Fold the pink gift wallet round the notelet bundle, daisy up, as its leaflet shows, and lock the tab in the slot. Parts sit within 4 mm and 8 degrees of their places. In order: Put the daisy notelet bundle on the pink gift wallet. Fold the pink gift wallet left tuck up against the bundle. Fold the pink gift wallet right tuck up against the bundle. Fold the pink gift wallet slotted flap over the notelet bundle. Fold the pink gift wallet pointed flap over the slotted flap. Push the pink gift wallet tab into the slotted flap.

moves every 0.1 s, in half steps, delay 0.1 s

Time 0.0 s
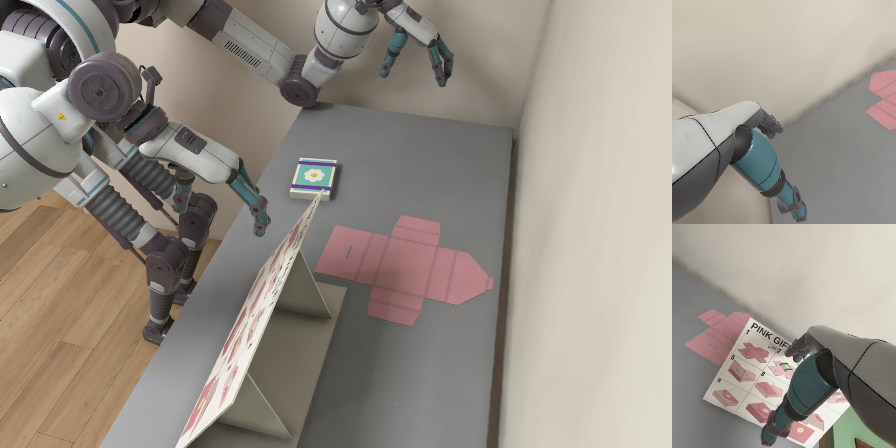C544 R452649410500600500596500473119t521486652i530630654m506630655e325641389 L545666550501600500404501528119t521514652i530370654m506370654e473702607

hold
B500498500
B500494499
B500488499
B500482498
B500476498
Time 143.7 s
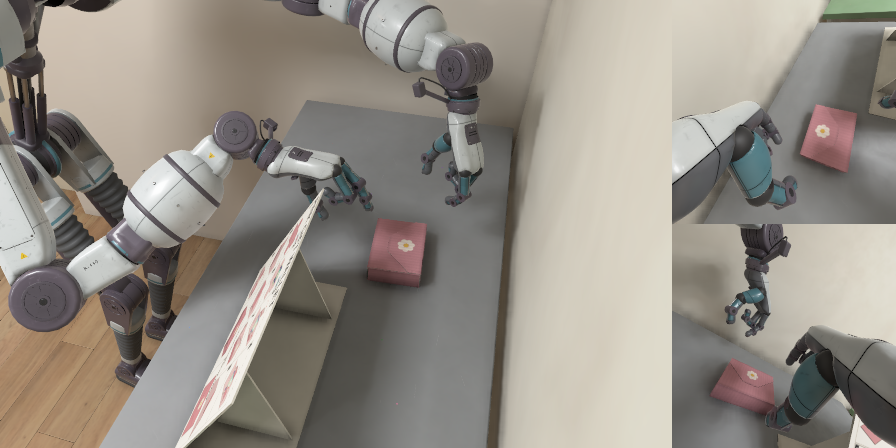C544 R501685452546587483582451469059t521504654i521612654m508554593e368693404 L552688472468593518450467580040t522484645i522401646m508445593e483618567

hold
L499500498
hold
hold
hold
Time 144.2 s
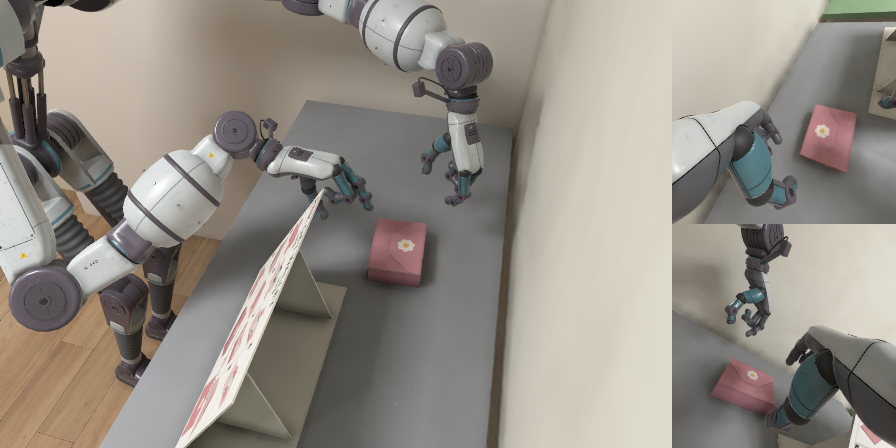C544 R501685452546587483582451469059t521504654i521612654m508554593e368693404 L552688472468593518450467580040t522484645i522401646m508445593e483618567

hold
hold
hold
hold
hold
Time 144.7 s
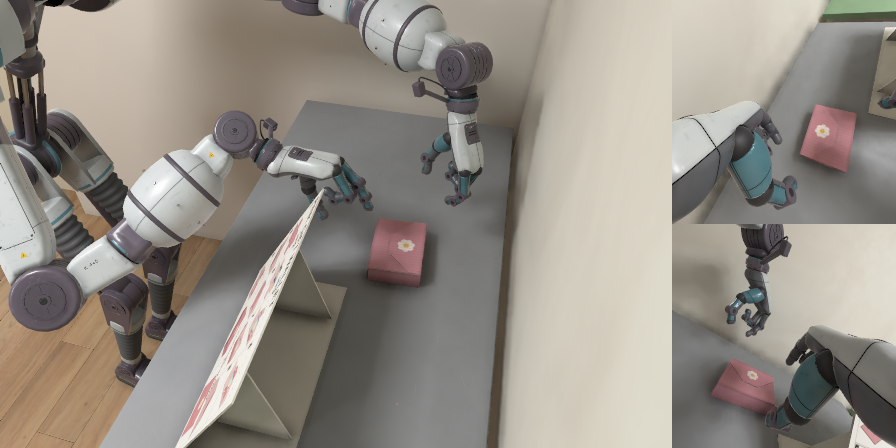C544 R501685452546587483582451470059t521504654i521612654m508554593e368693404 L552688472468593518450467580040t522484645i522401646m508445593e483618567

hold
hold
hold
hold
hold
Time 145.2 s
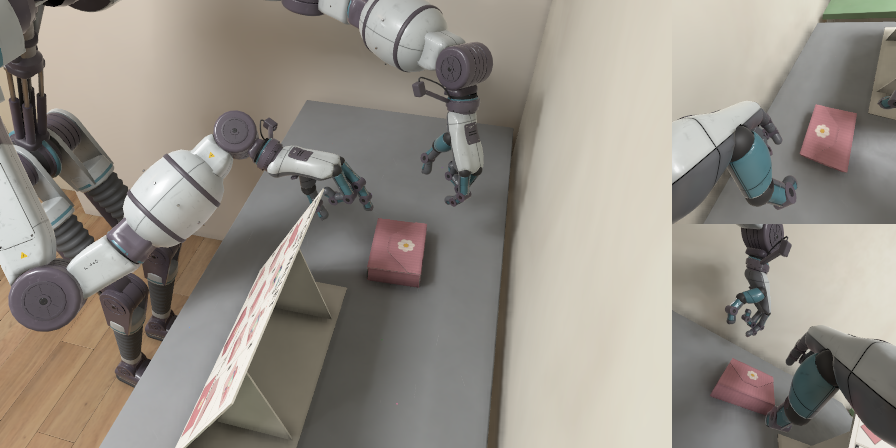C544 R501685452546587483582451470059t521504654i521612654m508554593e368693404 L552688472468593518450467580040t522484645i522401646m508445593e483618567

done
